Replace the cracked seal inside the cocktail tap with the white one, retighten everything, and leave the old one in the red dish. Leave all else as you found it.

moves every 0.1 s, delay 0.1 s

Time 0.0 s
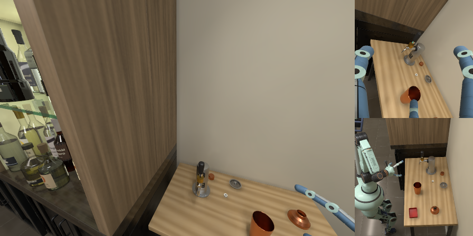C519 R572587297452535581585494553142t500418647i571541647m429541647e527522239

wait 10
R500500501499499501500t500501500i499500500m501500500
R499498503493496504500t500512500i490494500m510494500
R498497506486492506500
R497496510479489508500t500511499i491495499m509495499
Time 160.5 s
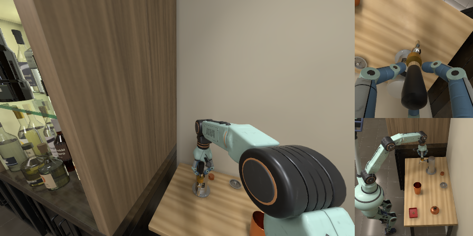C519 R528619376500600500403500524033t500476646i522512646m479512646e540542291

R500500500500447500500t500504500i497498500m504498500
R500500500500450500500i497499501
R500500500500456500500t500502501i503502501m498502501
R500500500500473500500t500503501
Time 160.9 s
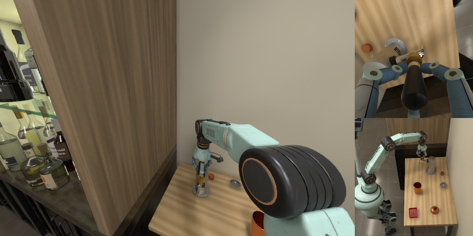C519 R528619376500600500412500453025t500480646i519511646m482510646e540542291

Rt500504500
Rt500501500i499499500m501499500
Rt500511494i485491493m515491492
Rt500521487i472484483m527484482
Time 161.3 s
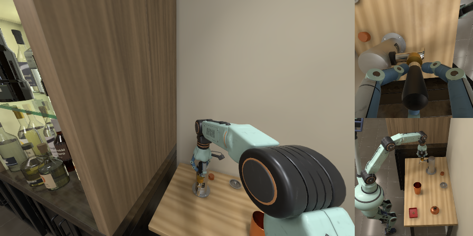C519 R528619376500600500416500446022t500482646i518511646m483510646e540542291

Rt500527482i467481475m533481474
R500499499t500524486i471483480m529483479
Rt500518490i478487486m522487486
Rt500519490i477486485m523486485
R499499499t500522487i474485482m527485481
Rt500524485i471483479m530483478
Rt500526484i469483477m531483476
R500499499500503500500
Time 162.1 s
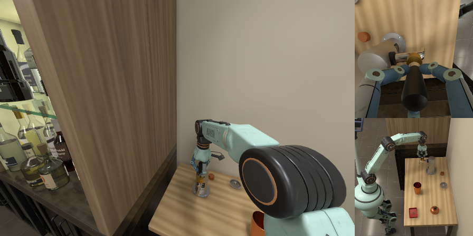C519 R528619375500600500416500446019t500484645i516509645m485508645e540542291

R500499499500509500500
R499499499500521500500
R499499499500536500500
R499499499500546500500
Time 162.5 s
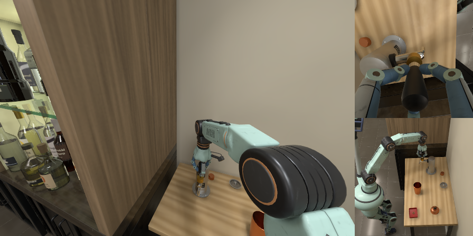C519 R528619375500600500406500466019t500484645i516509645m485508645e540542291

R499499499500550500500
R499499499500550500500
R499499499500549500500
R499499499500550500500
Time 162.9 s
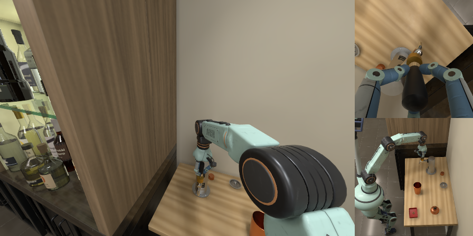C519 R528619375500600500407500537019t500484645i516509645m485508645e540542291

R499499500500549500500
R499499500500550500500
R499499500500550500500
R499499500500545500500
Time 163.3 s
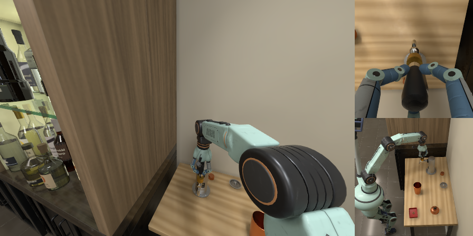C519 R528620375500600500457500590019t500484645i516509645m485508645e540542291

R499499500500538500500i470482477m530482477
R499499501500532500500
R499499501500527500500
R499499501501525500500
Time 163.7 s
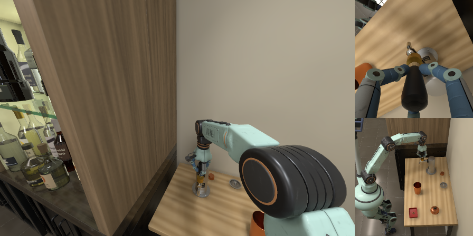C519 R528620375500600500510500600019t500483645i516509645m485508645e540542291

R499499501501524500500
R499499501500524500500
R499499501500524500500
R499499501500524500500
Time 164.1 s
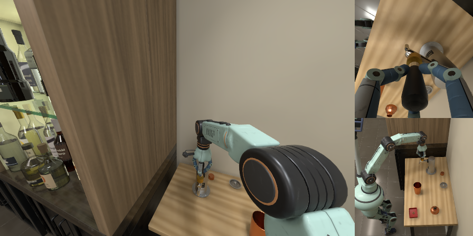C519 R528620375500600500544500590019t500483645i517508645m486509645e540542291

R499499501500525500500i468484477m528480477
R499499501500521500500
R498499502500514500500i466486477m525478478
R498499502501510500500
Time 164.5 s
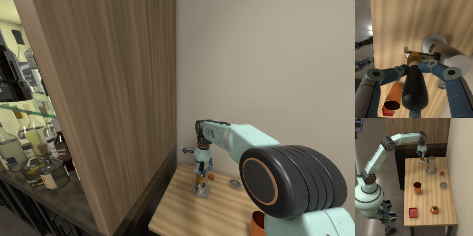C519 R528620375500600499570501571019t500483645i519506645m488512644e540542291

R499499502501509500500i465489477m524475478
R499499502500508500500
R499499502500508500500
R499499502500509500500i464490476m523474477
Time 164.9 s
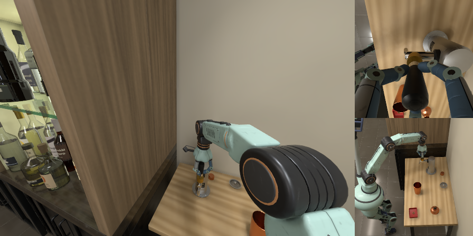C519 R528620375499600500578501563019t500483645i519506645m488511644e540542291

R499499502500509500500
R499499502501509499500i464491476m522473477
R500500501500497500500
Rt501526484i463493476m522472477
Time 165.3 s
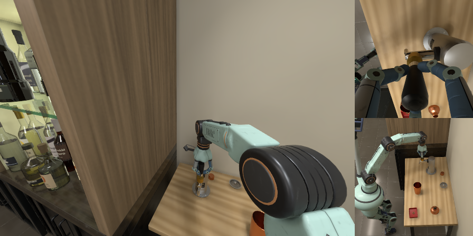C519 R528620375500600500584500554019t500484645i519505645m488511644e540542291

hold
R500500500
Rt501526484i463493477m522471477
R500500500500503500500
R500500500500507500500
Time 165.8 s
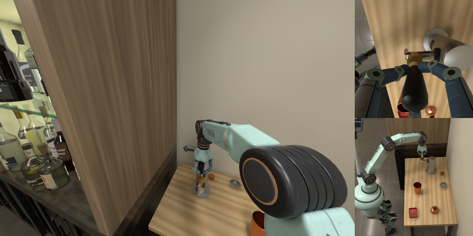C519 R528620375499600499581501559019t500484645i519506645m487510645e541542291

R500500500500509500500t501526484i463494477m522470476
R500500501500510500500
R500500501500509500500t501526484i462496477
R500500501500508500500t501526484m521469476
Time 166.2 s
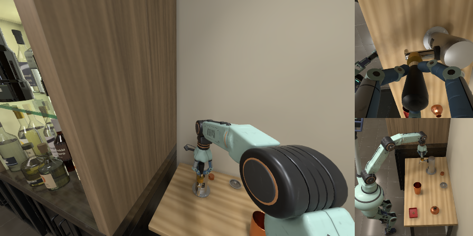C519 R528620375499600499587501549019t500484645i519504645m488510644e541542291

Rt501526484i461498477
R500500501500503500500t501525484i460498476m521468475
Rt502525484i460499476
Rt502525484m520468475
Rt502525484i460500476m520467475
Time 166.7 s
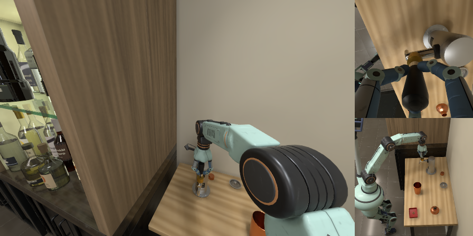C519 R528620375499600499589501545019t500484645i520504645m488510644e541542291

Rt501513493i477496489m515483488
Rt500499500i500499500m501500500
Rt500498500i502501500m498501500
Rt500497500i503503500m496502500
Rt500497500
hold
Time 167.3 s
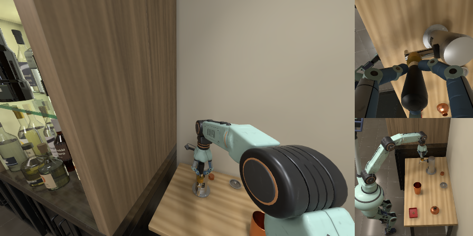C519 R528620375499600499590501544026t500480646i523506645m485513645e541542291

Ri499500500
Rt500497500i499503501m496500501
R500495500t500486501i508510502m486505502
R500485501t500474501i519517502m476511502
R500476502t500468501i527519501m470516501
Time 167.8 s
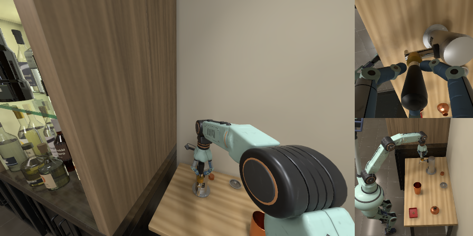C519 R528618375499600499590501544040t500471646i526511646m477515646e541542290

R500470501t500476500i521515500
R499468500
R499468500
R500471499504500500500
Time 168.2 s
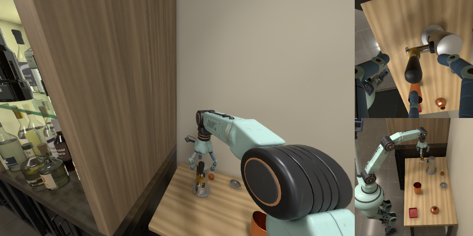C519 R528605375499600500590501544097t500443647i549528647m452529647e541541290

R501477497511500501500
R501479491515500502500m499500500
R502480486517500502500
R503483482517500502500
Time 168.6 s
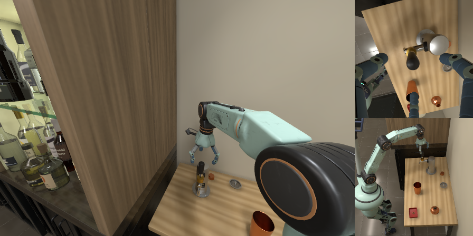C519 R528594373497599517590495543099t500442647i550529647m451529647e543530274

R503486479517500502500
R503489477517500503500
R503492476517500503500
R503494476517500502500
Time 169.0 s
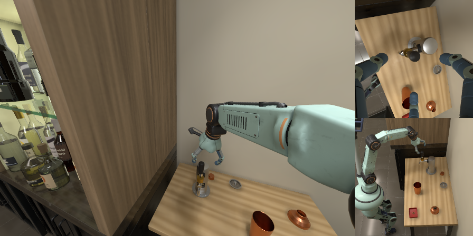C519 R529589365494591542590487541099t500442647i550529647m450529647e547521251

R503496479517500502500
R503498483517500502500
R502499486517500502500
R501500491513500502500
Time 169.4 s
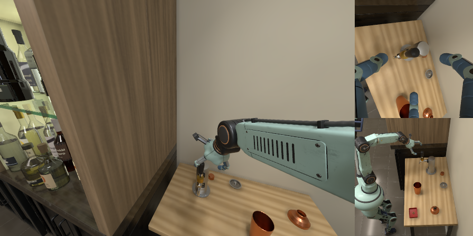C519 R531587357492577564591479536099t500442647i550529647m450529647e550519232

R500500496506500501500
hold
hold
R500500501500500500500
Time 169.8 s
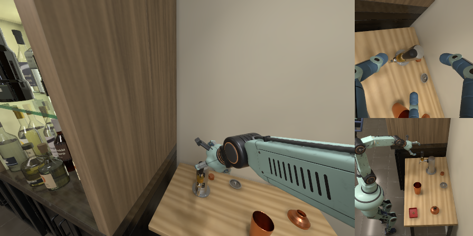C519 R531586355491571570591477534099t500442647i550529647m450529647e550519229

hold
hold
R500500500
hold
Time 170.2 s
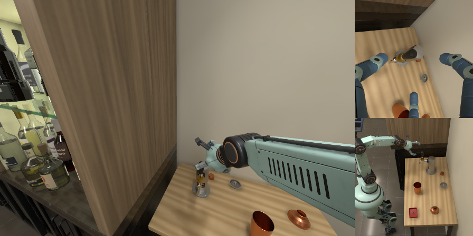C519 R531586356491571570591477534099t500442647i550529647m450529647e550519229

hold
hold
hold
hold
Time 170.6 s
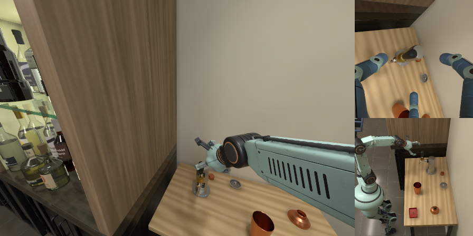C519 R531586356491571570591477534099t500442647i550529647m450529647e550519229

done
